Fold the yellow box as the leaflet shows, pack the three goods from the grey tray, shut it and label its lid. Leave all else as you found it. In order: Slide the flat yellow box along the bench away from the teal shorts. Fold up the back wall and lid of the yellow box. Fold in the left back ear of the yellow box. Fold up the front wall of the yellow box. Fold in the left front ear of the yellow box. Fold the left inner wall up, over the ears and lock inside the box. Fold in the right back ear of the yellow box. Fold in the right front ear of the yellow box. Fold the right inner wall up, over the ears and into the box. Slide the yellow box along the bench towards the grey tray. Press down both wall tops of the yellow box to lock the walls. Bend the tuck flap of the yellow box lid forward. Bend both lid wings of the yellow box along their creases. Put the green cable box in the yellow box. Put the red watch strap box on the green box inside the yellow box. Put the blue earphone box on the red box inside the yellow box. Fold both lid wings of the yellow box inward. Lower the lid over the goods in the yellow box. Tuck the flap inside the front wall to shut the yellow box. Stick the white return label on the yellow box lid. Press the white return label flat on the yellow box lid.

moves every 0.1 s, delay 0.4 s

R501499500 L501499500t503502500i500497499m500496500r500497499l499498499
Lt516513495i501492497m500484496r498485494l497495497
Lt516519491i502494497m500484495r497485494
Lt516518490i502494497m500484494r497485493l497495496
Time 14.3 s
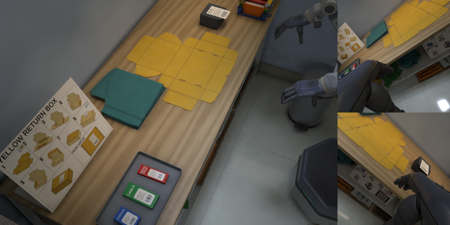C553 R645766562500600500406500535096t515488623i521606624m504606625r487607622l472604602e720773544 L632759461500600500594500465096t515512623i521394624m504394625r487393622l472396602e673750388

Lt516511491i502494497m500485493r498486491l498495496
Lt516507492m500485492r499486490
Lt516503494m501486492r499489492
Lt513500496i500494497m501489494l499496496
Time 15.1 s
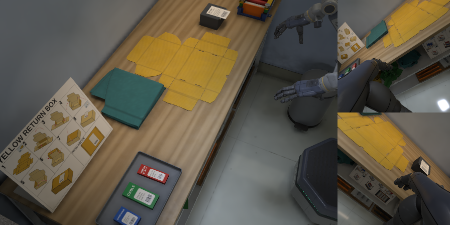C553 R645766562500600500406500535096t515488623i521606624m504606625r487607622l472604602e719773544 L632759461500600500594500465096t549532610i524387621m504361613r484364606l468389598e673750388

Lt515499491i501494496m500496497
Lt514498491i500494496m500497498
Lt514498490m500497498
Lt514498488i500494496m500497497
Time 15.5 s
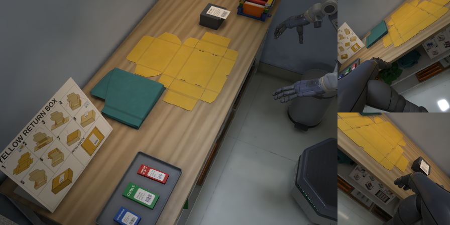C553 R645766562500600500406500535096t515488623i521606624m504606625r487607622l472604602e719773544 L632759461500600500594500465096t566530604i524381618m504353607r483363605l468388597e673750388

L502499500t513497488i501494496
Lt512497488i501494496
L502499500t511496488i501494496
Lt509496490i500494496
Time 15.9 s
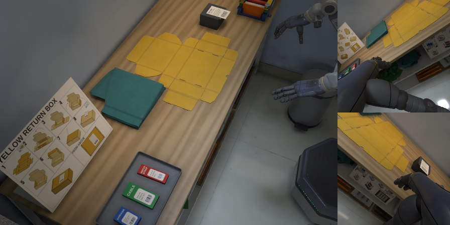C553 R645766562500600500406500535096t515488623i521606624m504606625r487607622l472604602e719773544 L632759461500600500594500465096t583526593i524379617m504348604r483363605l468387596e673750388

Lt509495489i500494495
Rt516492497i501509496m500511498r499512496l497506496 Lt508496490i500495495
Rt516483492i502506497m500516495r498515494l497505497 Lt507496490i501495495
Rt516481490i502506497m501516495r498515493l497505497 Lt506496490
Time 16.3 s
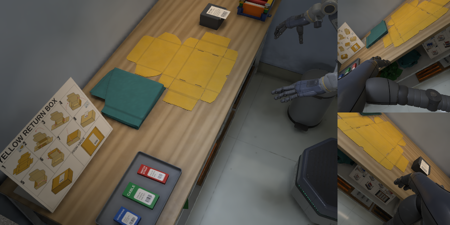C553 R645766562500600500406500535096t515488623i521606624m504606625r487607622l472604602e719773544 L632759461500600500594500465096t599522579i525373613m504347602r483363605l468387596e673750388

Rt515486490i502507497m501516493r498515492l498505497 Lt506496487i501494495
Rt514493493i501507497m500515492r498514491l498505496 Lt506496488
Rt514498496i501507497m500515492r498512491l498505496 Lt505496491i500495495l499497498
Rt512500496i500506496m500511493r499508494 Lt504496491i500496496
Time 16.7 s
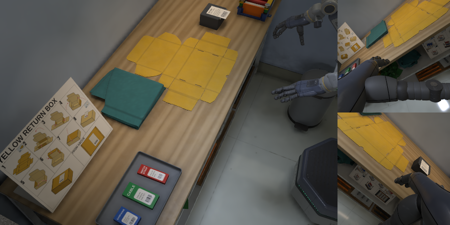C553 R645766562500600500406500535096t529477619i522609623m504618622r486619617l469608600e719773544 L632759461500600500594500465096t609515567i525370611m504347602r483363605l468387596e673750388

Rt512500496i500506496m500508495 Lt505495486
Rt512499494i500506496m500506496 Lt504495485
Rt509500496i501506496m500505497 Lt503496487l500501501
Rt510501496i501506496m500504498 Lt502498486
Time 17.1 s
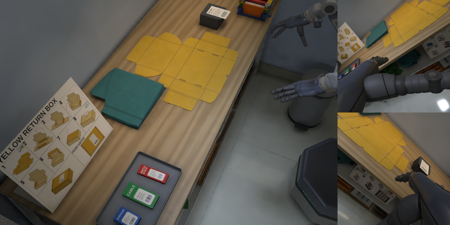C553 R645766562500600500406500535096t546469611i524616620m504637613r484634607l467613596e719773544 L632759461500600500594500465096t616509554i525366607m504347602r483363605l468386595e673750388

Rt508501497i501506496m500504498
Rt508501496i500506496m500504498
Rt511501494i500506496m500504497 Lt500500498
Rt512502493i500506496m500504496
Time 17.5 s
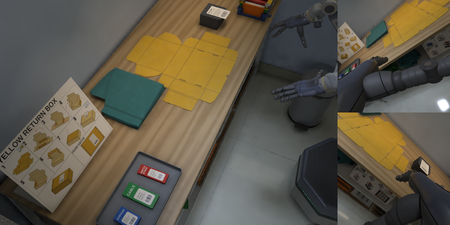C553 R645766562500600500406500535096t559469605i524618618m504645608r484638605l467615595e719773544 L632759461500600500594500465096t621502539i525365606m504347602r483363605l467385594e673750388

R502500500t510502494i501506496m500504496
Rt512502492i501506496
R502499501t510502493i501506496
Rt510502493i501506496
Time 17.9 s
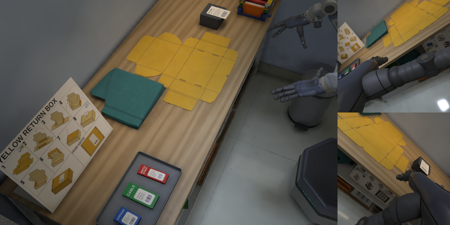C553 R645766562500600500406500535096t571471600i524621617m504650605r484638605l467615595e719773544 L632759461500600500594500465096t622498532i525364606m504347602r483363605l467386595e673750388

Rt512501487i500506495
Rt512501486i500505495
Rt511499485i500505495 B503501499
Rt510503486 B511502497
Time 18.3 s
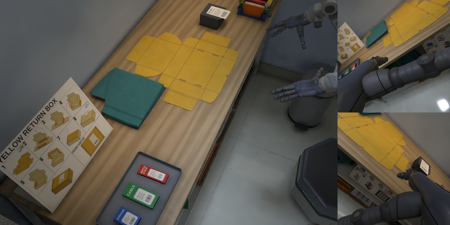C553 R646766562500600500406500535096t586476593i524627613m504653602r484638605l467615595e720773544 L632759461500600500594500465096t622499531i525364606m504347602r483363605l467386595e673750388

R500500500t510504486i501506495 B522504494
Rt508503486 B533507492
Rt506503489i501505495 B542509489
Rt506504488i500504496 B548509488
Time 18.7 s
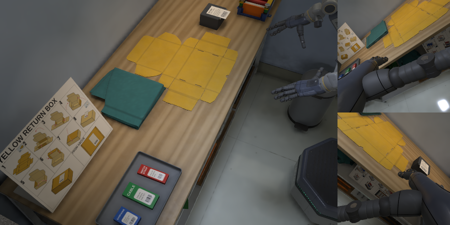C553 R646766563500600500406500535096t600481579i524630611m504653602r484638605l467615595e719773544 L631758461500600500594500465096t622499531i525364606m504347602r483363605l467386595e673750388

Rt505504491i500503497 B551510487
Rt505504492i500504496 B552510486
Rt504505491 B550510486
Rt504505489 B546509488
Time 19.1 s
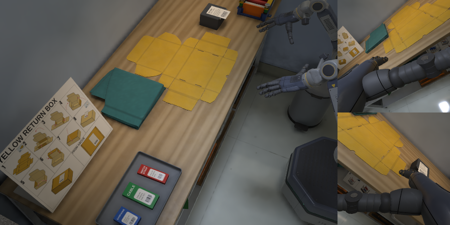C553 R632766569500600500407500537096t610485563i525634607m504653602r484638605l467615595e707773547 L615759468500600500593500462096t622499531i525364606m504347602r483363605l467386595e657750393

Rt504503487 B541508490
B533506492
Rt502503492 B523505494
Rt502504487 B512503496
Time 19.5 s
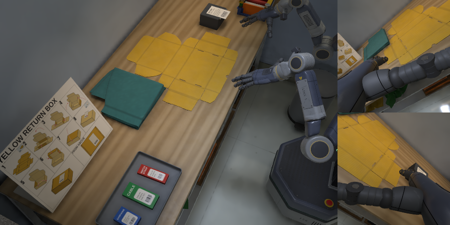C553 R613766578500600500409500541096t616493553i525636606m504653602r484638605l467615595e688773553 L592759478500600500591500458096t622499531i525364605m504347602r483363605l467386595e631750401

hold
hold
hold
hold
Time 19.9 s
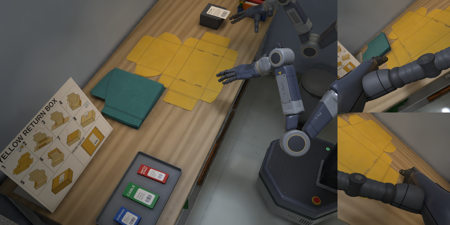C553 R602766583501600500410501543096t620498543i525636606m504653602r484638605l467615595e675773557 L579759483501600500590499456096t622499531i525364605m504347602r483363605l467386595e614750407

hold
hold
hold
hold
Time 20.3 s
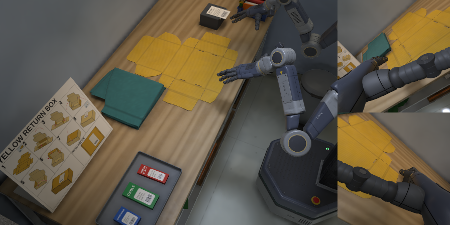C553 R603766583500600500410500543096t622501532i525636606m504653602r484638605l467615595e674773557 L579758484500600500590500456096t622499531i525364605m504347602r483363605l467386595e613750407

L502499500
hold
R493503504499500499500 L491503504499500498500
R479509512498500496500 L474509509497500495500
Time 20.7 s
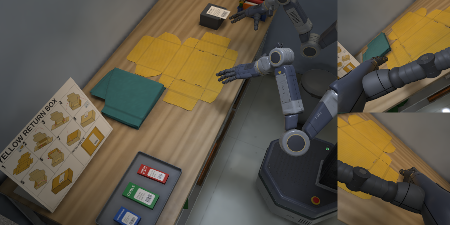C553 R602766583500600500410500543096t622501532i525636605m504653602r484638605l467615595e674773557 L579759484500600500590500456096t622499531i525364605m504347602r483363605l467386595e613750407

R468513517498500495500 L461512514496500493500
R465514519498500495500 L458514515496500492500
R466514518497500495500 L459514515497500492500e480485521
R467513518497500495500 L459513515497500493500e480483523
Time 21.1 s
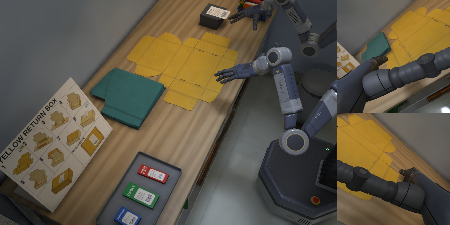C553 R600767584502600499410502543096t622501532i525636605m504653602r484638605l467615595e673772558 L576760485503600499590497456096t622499531i525364605m504347602r483363605l467386595e612750408

R467513518498500495500 L459512515496500493500e480482528
R466513518498500496500 L458513515496499493500e481481533
R468513517498500496500 L460513514497499494500
R472511515498500496500 L465511512497500495500
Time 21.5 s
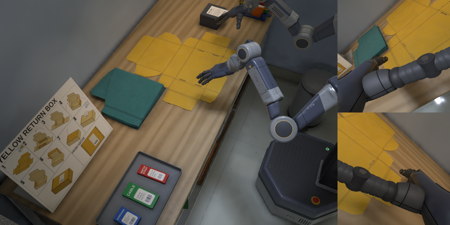C553 R586773592510599495411511543096t622501532i525636605m504653602r484638605l467615595e664764562 L559765491514599493589484457096t622499531i525364605m504347602r483363605l467386595e603744417

R475509513498500497500 L469509511498500495500
R484506508 L472509510498500496500
L475510510
L476510509499500500500
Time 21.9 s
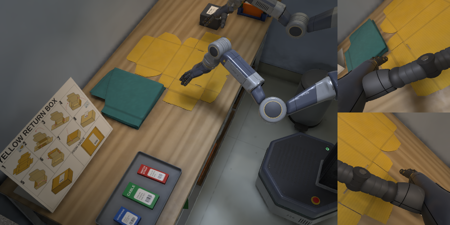C553 R570780600520598491412522543096t622501532i525636605m504653602r484638605l467615595e654750567 L539772498527595487586470459096t622499531i525364605m504347602r483363605l467386595e595736431

L480508507499500500500
R501499500 L491504504
hold
hold
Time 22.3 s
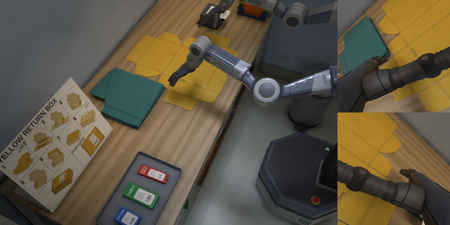C553 R564782603522597489413525542096t622501532i525637605m504653602r484638605l467615595e648738569 L528776502533593485584464459096t622499531i525364605m504347602r483363605l467386595e591729446

L502499498500499500500
hold
hold
R503499499
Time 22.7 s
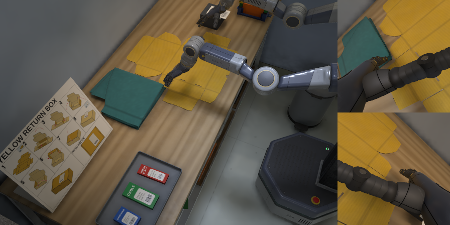C553 R564782603521597489413524542096t622501532i525637605m504653602r484638605l467615595e648739569 L523779504533593484584463460096t622499531i525364605m504347602r483363605l467386595e591725456

hold
L502499499
hold
hold
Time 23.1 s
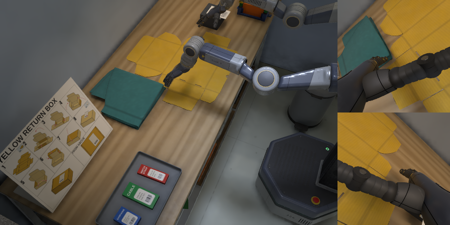C553 R564782603521597489413524542096t622501532i525637605m504653602r484638605l467615595e648739569 L523779504533593484584463460096t622499531i525364605m504347602r483363605l467386595e591724456

R501501500 L502501500
R501507500e498502501 L502506499e500504504
R502514499e498511501 L502514499e500512503
R502519499e498516500 L502519499e500517504
R502518500i500501499e498515500 L502518500e500517504
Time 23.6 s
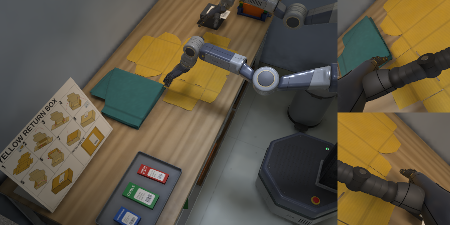C553 R564782603521597489413524542096t622501532i525637605m504653602r484638605l467615595e648739569 L522779504533593484584463460096t622499531i525364605m504347602r483363605l467386595e591724456

R502513499e498512501 L502513500e500514504
Re498504501 Le499507504
hold
hold
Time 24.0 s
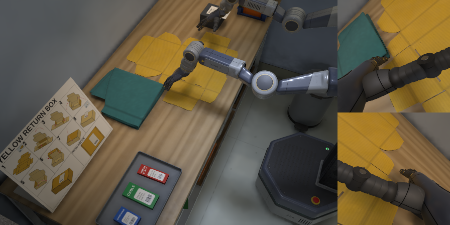C553 R564789603521597489413524542096t622501532i525637605m504653602r484638605l467615595e648744569 L523786504534593484584463460096t622499531i525364605m504347602r483363605l467386595e591730456

hold
hold
R500511500 L501512499
R499521500500499500500 L502523499500501501500
